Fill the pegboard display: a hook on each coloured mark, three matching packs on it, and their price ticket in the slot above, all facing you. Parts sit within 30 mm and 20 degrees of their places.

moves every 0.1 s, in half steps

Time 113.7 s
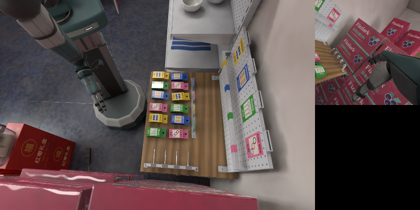C565 R420673334522588458533452419096t515488623i521606624m504606625e408557351

hold
Rm500498500
Ri498500500m500481499
Ri496500500m500456485
Ri495500500m501444462
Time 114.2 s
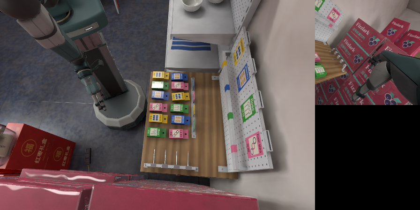C565 R420673334522588458533452419093t515488623i519606624m504586623e408557351

Rm502457456
Ri498500500m502480467
Rm501495486
Rm501498493
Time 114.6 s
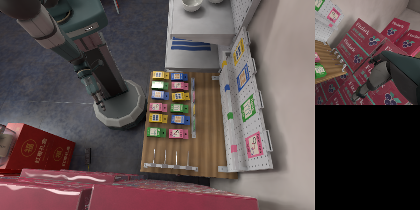C565 R420673334522588458533452419072t515488623i516605624m506544579e408557351

Rm500500495
R508480482506500503500
R517448454515500508500
R520420440520500509500
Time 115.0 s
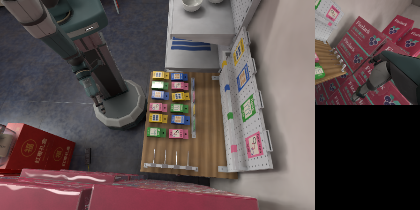C565 R423667328519591463534459416072t515488623i516605624m506544574e405547356

R517408443521502511500
R511402454521502511500
R507398463518502510500
R499394476517502509500
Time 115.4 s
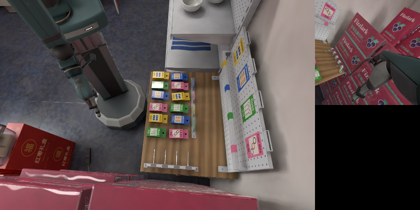C565 R425647319513596476536473411072t515488623i516605624m506544574e394523379

R493394487517502509500
R489394497517502509500
R486394505515502508500
R481394512515502508500
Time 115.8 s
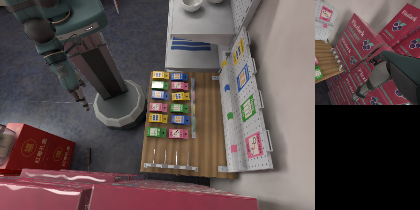C565 R423628319508599485536483408072t515488623i516605624m506544574e384511402

R478398521512502507500
R477400525512502507500
R476400528514502506500
R476400528514502506500
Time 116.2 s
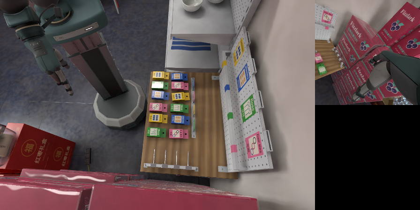C565 R418607324503600494535493407072t515488623i516605624m506544574e375509422

R475402529512502507500
R481428523510500505500
R491466511506500503500
R499494501
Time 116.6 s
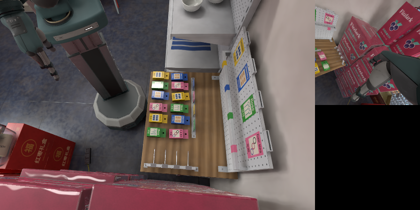C565 R414592329500600500535500406072t515488623i516605624m506544574e372510433

hold
hold
hold
B501500500
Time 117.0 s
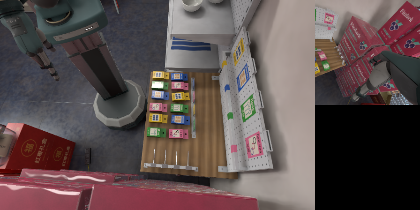C565 R414592329500600500535500406072t515488623i516605624m506544574e372510433

B506500498
B516500495
B528500490
B540499486
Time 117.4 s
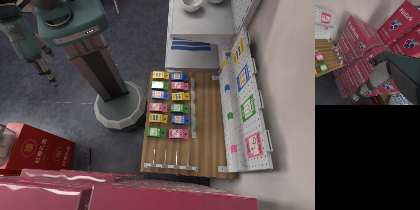C565 R415592324500600500534500406072t515488623i516605624m506544574e374510427

B549499483
B557499482
B563499481
R499500499 B568499478
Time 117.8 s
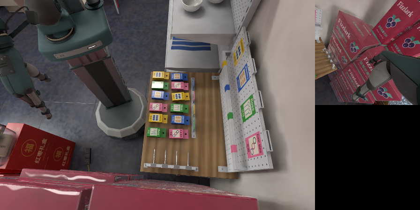C565 R417592297500600500528500404072t515488623i516605624m506544574e381510406

B570499477
B571498476
B569498477
B566499479
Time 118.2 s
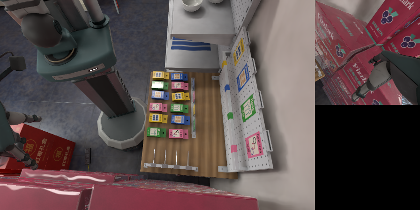C565 R418592270500600500522500402072t515488623i516605624m506544574e390510379

B560499482
B553499482
R500498503 B544499485
B534499490
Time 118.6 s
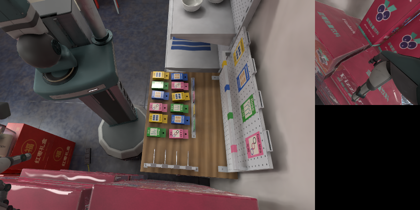C565 R418592245500600500517500401072t515488623i516605624m506544574e395510357

B523500493
B512500497
B503500502
B499500509
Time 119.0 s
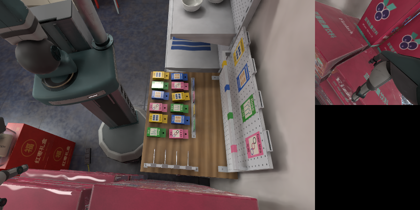C565 R418592241500600500517500401072t515488623i516605624m506544574e396510350

B499500519
B500500528
R501502499 B500500537
B499500546
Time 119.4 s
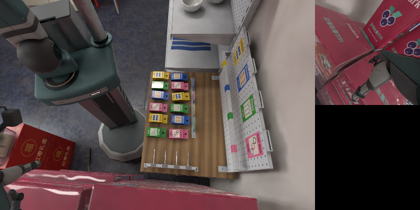C565 R428592243500600500525500403072t515488623i516605624m506544574e396510351

B499500554
R501498501 B499500561
B499500567
B498500573
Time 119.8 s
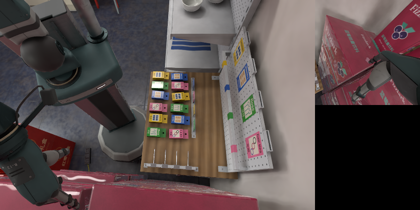C565 R447592251500600500542500409072t515488623i516605624m506544574e397510352

B498500578
B498500581
B499500584
B499500586
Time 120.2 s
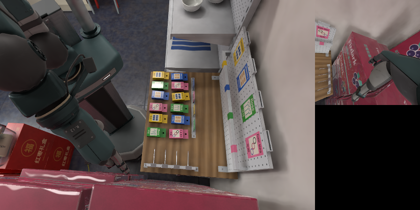C565 R469592267500600500562500421072t515488623i516605624m506544574e397510353

B499500587
B498500587
R500500503 B498500585
B498500584
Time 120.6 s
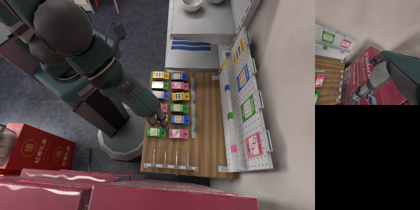C565 R486592286500600500577500437072t515488623i516605624m506544574e397510354

R500500500 B498500580
B498500577
B499500571
B499500565
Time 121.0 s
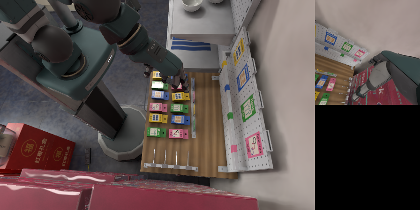C565 R499592310500600500590500457072t515488623i516605624m506544574e396510355

B499500558
B499500550
B499500542
R500500500 B499500534
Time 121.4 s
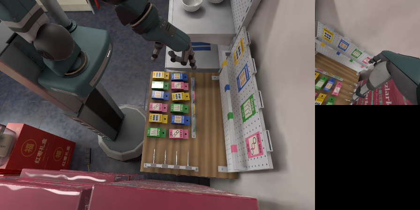C565 R504592324500600500595500469072t515488623i516605624m506544574e396510355

R500500497 B499500525
B500500516
hold
hold
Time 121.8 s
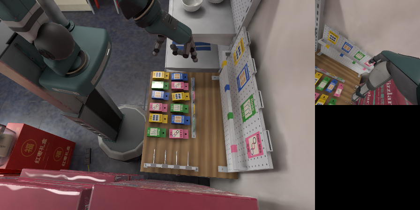C565 R505592330500600500597500474072t515488623i516605624m506544574e396510355

hold
hold
hold
R500506500
R500516500e500516500
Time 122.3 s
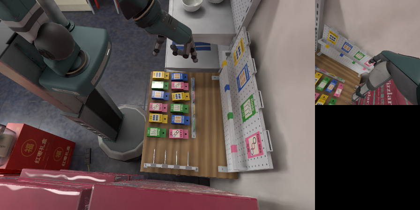C565 R505592330500600500597500474072t515488623i516605624m506544574e396510355

R500526500e500530500
R500536500e499542501
R500544500e500544500
R500556500e504546499
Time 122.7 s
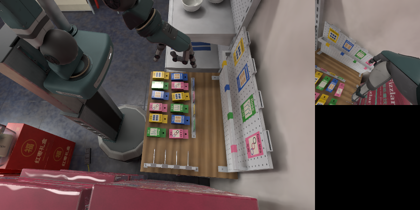C565 R505600330500600500597500474072t515488623i516605624m506544574e396517355

R500554500e504544499
R500548500e501542499
R500542500e500542500
R500544500e500544500
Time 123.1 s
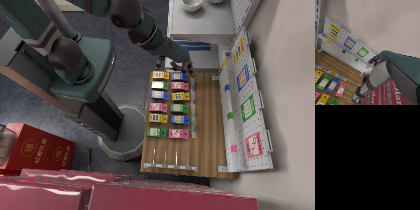C565 R505610330500600500597500474072t515488623i516605624m506544574e397526355

R500544500e500544500
R500542500e500544500
R500542500e500544500
R500542500e500544500
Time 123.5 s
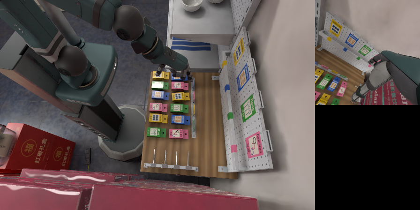C565 R505618330500600500597500474072t515488623i516605624m506544574e397535355

R500544500e500544500
R500544500e500544500
R500544500e500544500
R500542500e500544500
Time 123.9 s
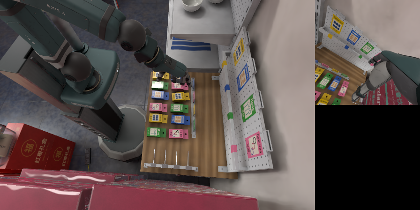C565 R505628330500600500597500474072t515488623i516605624m506544574e397544355

R500542500e500544500
R500542500e500544500
R500542500e500544500
R500542500e500544500
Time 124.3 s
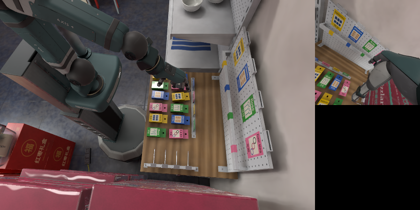C565 R505637330500600500597500474072t515488623i516605624m506544574e397553355

R500540500e499544501
R500534500e496544501
R500522500e496534501
hold
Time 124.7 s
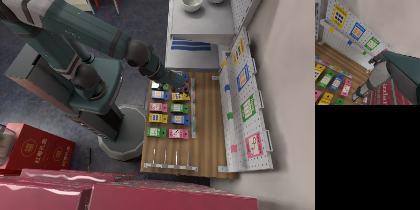C565 R505644330500600500597500474072t515488623i516605624m506544574e396562355

hold
hold
hold
R500502500
R500504497t500503501i499497501
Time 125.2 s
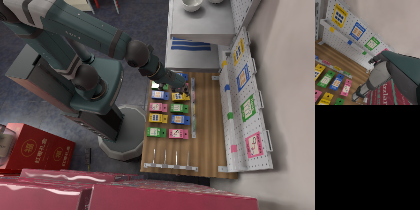C565 R505644330500600500597500474072t515488623i516605624m506544574e396562355

R505518482503510497500t500512501i499489501
R511538462509524492500t500511501i500489501
R518562437514538489500t500513500i500487500
R522580419519548485500t500511500i500488500
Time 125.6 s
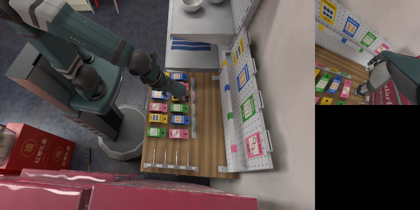C565 R507651323504600505592498460054t515500624i515593625m506544574e402561354

R524592406520554481500t500513500i500487500
R524596400521554478500t500514500i500487500
R523598399519552477500t500512500i500489500
R523598399519552477500t500509500i500495500
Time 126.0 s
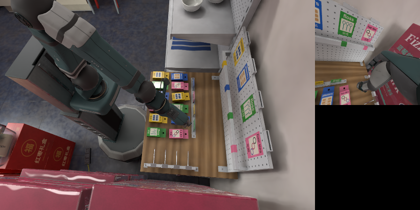C565 R514670305522596515570495429030t515515624i515577625m506544574e421562345

R523598399521550475500t500502500i500496500
R523600399519548474500t500502500
R522600397518546472500t500500499i500497500
R519602400518546472500t501510498i501489498m500500498
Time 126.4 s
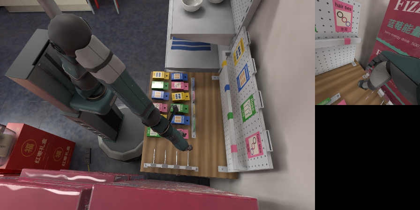C565 R520690286544588518541498409025t515519624i515574625m506543574e442572328

R513604403519546471500t500503500i500497500m501500500
R506608407519544471500t500500501i500502501m500500501
R497604418516540471500i499506501
R492596430513534476500
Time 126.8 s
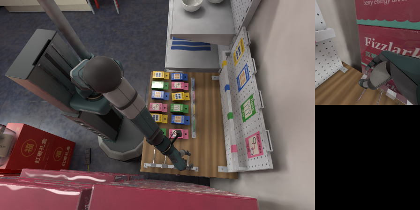C565 R523711268565575513513506401022t515521624i515572626m506543574e457590311

R490572452508522485500
R492548474
R495522489500504497500
hold
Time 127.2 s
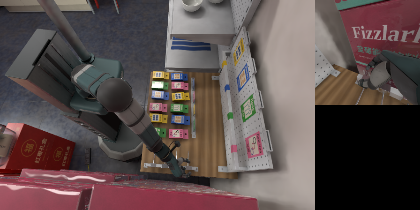C565 R522721262571570509504509400023t515521625i515573625m506543575e461601304

hold
hold
R500500500
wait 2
R500518500t500507500i500495500
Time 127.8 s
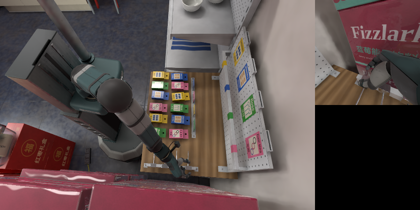C565 R522721261571570509503509400023t515521625i515573625m506543575e461601304

R497532500
R497538500t500507500i500495500
R497534500t500506500i500495500
R500526500t500505500i500495500
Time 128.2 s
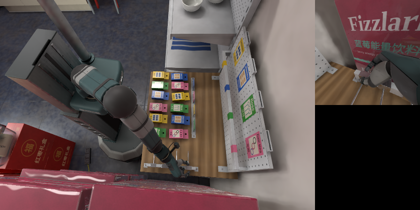C565 R522729261571570509503509400012t516529625i515567626m506543575e464606301

R500516500t500505500i500495500
R500508500t499500500i500494500
R499504499i500495500
Ri500494500
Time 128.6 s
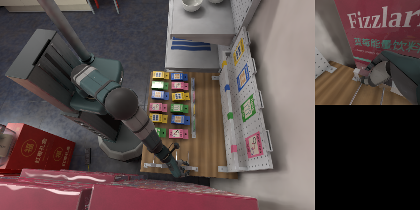C565 R522730261571570508503509400009t515529625i515563626m506543575e464608301

R500502500t500507498i500497499m500500499
Rt501512497i501494498m500500497
Rt501514496i501493497
Rt500511497m500500497
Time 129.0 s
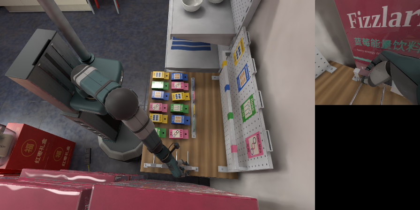C565 R522731261571570509503509400007t516531624i515561625m506544572e464609301

Rt500509498i501494498m500500497
R500492500t500509498i501493498m500500497
R500484500t500510498i501492498m500500497
R500472500i501493498m500500497
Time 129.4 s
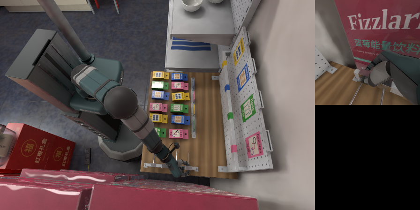C565 R522729261571570509503509400007t515531625i515562625m506544569e464607301

R500462500t501507498i501496499m500500497
R501448499m500500497
R501440501i501495498
R505426514497494503500t501508498i501493498
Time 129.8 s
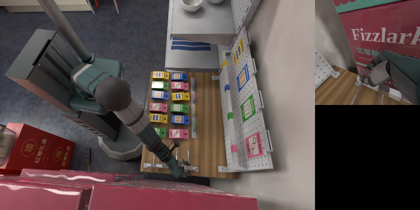C565 R522720261571570508503509400007t516532624i516563626m506544566e460599304

R512414533496488507500i501492497
R522408562491476511500t501509498i501491498m500501498
R531410589490468515500i501490497
R538412604487462518500m500501498
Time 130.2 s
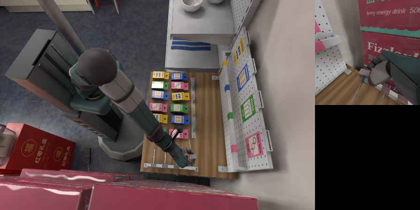C565 R525702272564575514517504402007t516532624i515563625m506545564e454584316

R540416610485458517500
R543426616485458514500t501510497
R549434622487458512500
R550446629487456512500
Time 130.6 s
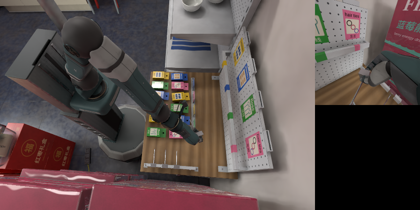C565 R534685298549584523548497412007t516532624i515562625m506545563e446573331

R550454632487456509500
R552464635487456507500
R552470637489456505500
R554474639489458505500
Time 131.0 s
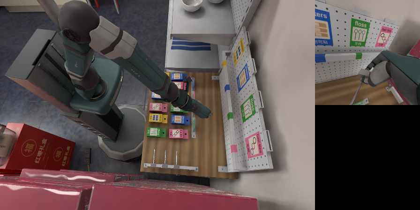C565 R542679321538589527569493428007t516532624i515562625m506545563e444570341

R554474639489458505500
R554476639487458504500
R551476639489460502500
R551476642489460502500
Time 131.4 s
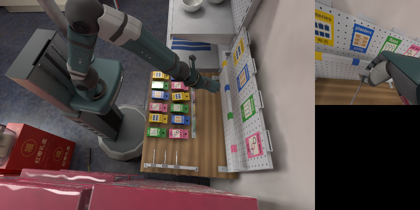C565 R552673351525592528589490455007t516532624i515562625m506545563e446570349

R551476642487460501500
R549478640487462501500
R551478639489462500500
R554482630489466500500
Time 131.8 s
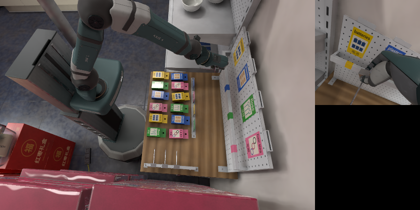C565 R562669378517595525597488481007t516532624i515562625m506545563e451573357

R557492614490472501500
R556508574493482504500
R551520534497492506500
R539522510500500506500
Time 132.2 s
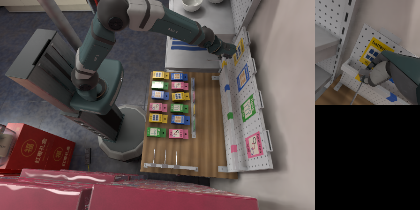C565 R573670390511597522599491492007t516532624i515562625m506545563e461580362

R527516502
R514508500t500506498i501493498
Rt500504499i501496499m500499501
Rm500499503
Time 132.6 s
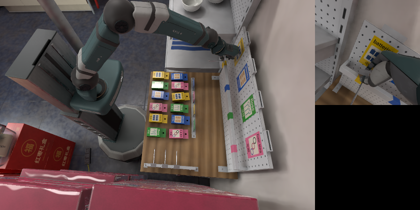C565 R575672391510597522599491492007t515531624i515562625m506545563e464583363

hold
Rm500500503
hold
hold
R496506498499498501500
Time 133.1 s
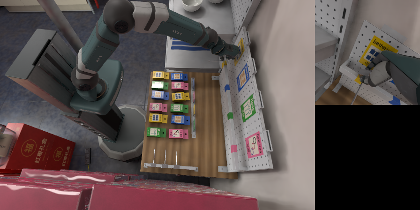C565 R575672390510597522599491492007t515531624i516563625m507544567e464583363

R496510498
R497512497
R501510499
hold
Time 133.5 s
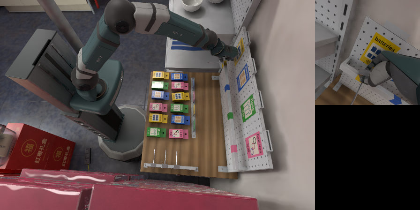C565 R575674390510597522599492493007t515531625i516563625m507544567e465584363

R506502500
hold
R507502499
R504504499
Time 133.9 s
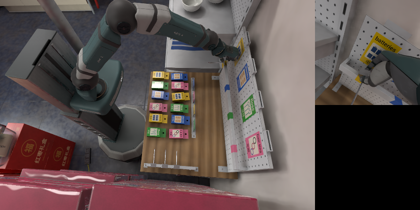C565 R576675390510597522599492492007t515531625i516563625m507544567e466585363

R504510499
R504516499
R504520499500500497500
R501522499
